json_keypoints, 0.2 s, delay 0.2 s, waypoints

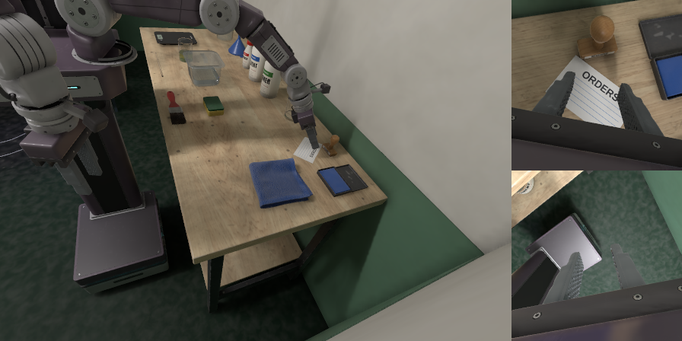R 381 126 153, 0 0 -100, 93 -36 0, 40. L 275 793 54, 22 48 -85, 90 -43 -1, 60. Camera 781 271 574, -58 36 -73, 37 92 15
{"right": {"points": [380.8, 125.5, 273.1, 352.7, 136.4, 153.1, 408.6, 115.0, 153.0]}, "left": {"points": [248.2, 735.4, 155.3, 311.1, 776.0, 53.4, 239.3, 810.3, 53.8]}}

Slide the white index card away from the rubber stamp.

{"right": {"points": [380.7, 125.1, 273.1, 352.6, 136.1, 153.1, 408.5, 114.6, 153.0]}, "left": {"points": [249.4, 736.0, 142.8, 312.3, 776.5, 40.9, 240.5, 810.8, 41.3]}}
